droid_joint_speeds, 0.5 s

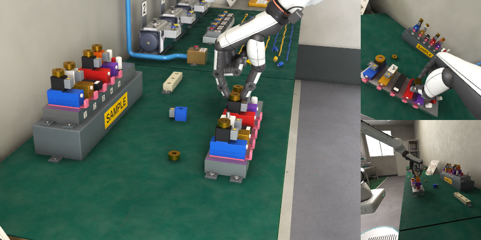R joints -16 -16 134 -28 32 22, 504 117 119, 0 1 -100, 100 2 0, 8, tips 20 46 177, 22 88 178, 9 63 98, -14 59 88, -31 57 80. Torso joints 396. Base. Camera 350 1157 517, 24 -88 -41, -96 -27 2

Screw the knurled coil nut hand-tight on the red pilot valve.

[0.00, 0.00, 0.00, 0.00, 0.00, 0.00, 0.90, -0.030, -0.035, 0.009, 0.015, 0.034, 0.009, 0.000, 0.000, 0.000, 0.000, 0.000, 0.000, 0.000, 0.000, 0.000, 0.000, 0.000, 0.000, 0.000]
